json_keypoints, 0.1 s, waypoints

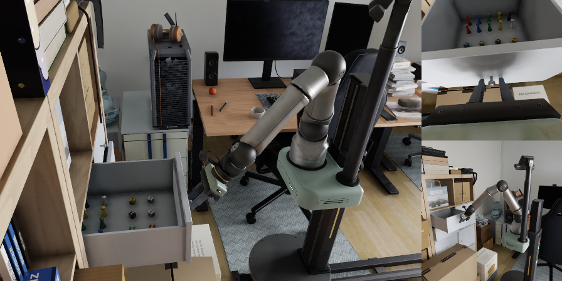R 559 297 994, 68 2 -73, 1 -100 -2, 31. Base. Camera 681 1148 1770, -17 -83 -54, -98 17 4
{"arm": {"points": [477.8, 294.3, 1082.0, 559.1, 322.6, 994.5, 559.6, 271.2, 993.4]}, "base": [0.0, 0.0, 0.000]}

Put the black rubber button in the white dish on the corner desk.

{"arm": {"points": [477.1, 294.3, 1081.8, 558.5, 322.6, 994.4, 558.9, 271.2, 993.3]}, "base": [0.1, 0.0, 0.000]}
